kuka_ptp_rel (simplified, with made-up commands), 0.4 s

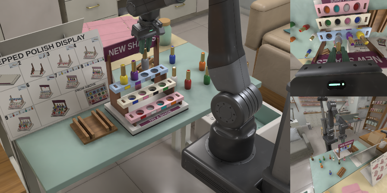R joints -4 22 95 -3 51 12, 529 -42 264, 22 -3 -97, 11 99 0, 17. Torso joints 539. Base. Camera -408 765 921, 62 -53 -58, -67 -74 -3

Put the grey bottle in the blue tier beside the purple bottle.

PTP_REL {A1 0.10, A2 1.73, A3 0.84, A4 -0.05, A5 -2.49, A6 0.02}
GRIP(13.1)
